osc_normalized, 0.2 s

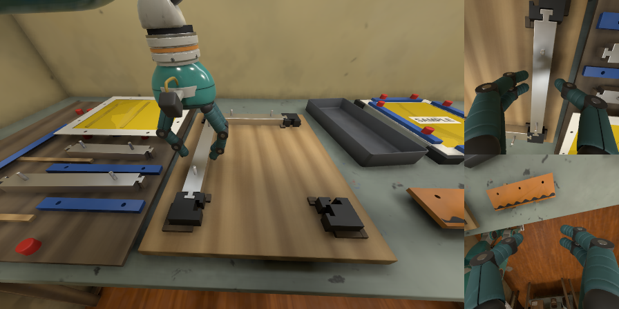R 333 -432 200, 0 0 -100, 1 -100 0, 59, tips 0 -39 146, 12 38 147, -12 38 147. L 403 126 58, -2 -5 -100, -20 98 -4, 41, tips 0 30 145, 12 -29 146, -12 -28 147. Base. Head 12 41. Camera 191 17 247, 74 15 -66, 20 -98 0

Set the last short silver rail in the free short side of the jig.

[0.000, 0.000, 0.000, 0.000, 0.000, 0.000, 0.04, 0.000, 0.000, 0.000, 0.000, 0.000, 0.000, 0.000, 0.000, 0.000, -0.002, 0.129, 0.042, 0.014, 0.000, 0.250, 0.34, 0.000, 0.000, 0.000, 0.000, 0.000, 0.000, 0.000, -0.007, 0.000, 0.000, 0.000, 0.000, 0.000, 0.000]
